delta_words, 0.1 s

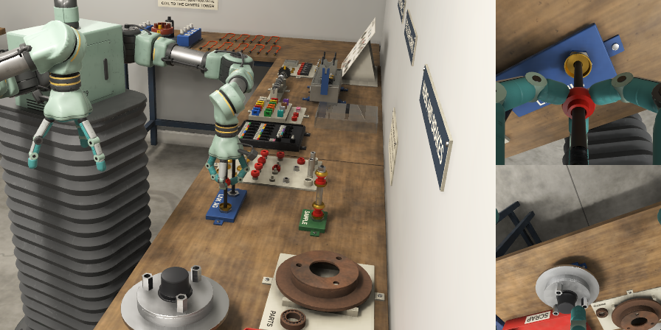R -356 493 1136, 0 100 0, 88 0 47, 142, tips 0 -82 147, 71 41 147, -71 41 147. L -40 693 1425, 0 100 0, -15 0 -99, 20, tips 0 19 132, 16 -8 132, -15 -8 131. Base. Camera 776, 1 40 91, 100 -3 0

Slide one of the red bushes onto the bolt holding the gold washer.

R right 0 L down 3 tipaway 0 close 15t500491494i488508492m512506492 B500500500
